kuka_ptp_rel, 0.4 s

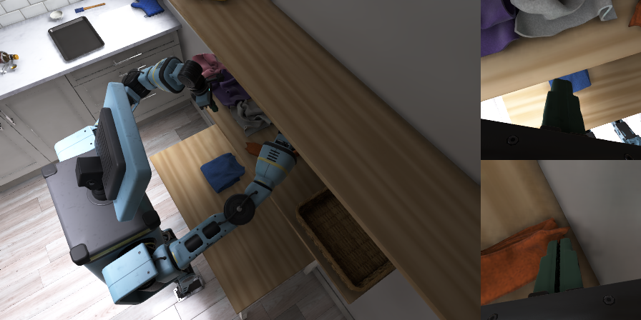R joints 106 5 -75 33 74 -72 -49, 721 -103 1223, 54 15 -83, 83 -25 49, 2. L joints 103 40 -64 97 88 -102 28, 492 192 1256, 30 -16 -94, -49 -87 -1, 0. Torso joints 517. Base. Camera 158 -553 2236, 26 43 -87, 85 -53 -1

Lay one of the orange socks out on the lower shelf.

R: PTP_REL {A1 -3.11, A2 2.04, A3 0.07, A4 2.85, A5 -0.98, A6 3.78, A7 -4.20}
R: GRIP(2.3)
L: PTP_REL {A1 -0.03, A2 0.06, A3 0.02, A4 0.01, A5 0.01, A6 0.02, A7 -0.05}
L: GRIP(0.4)
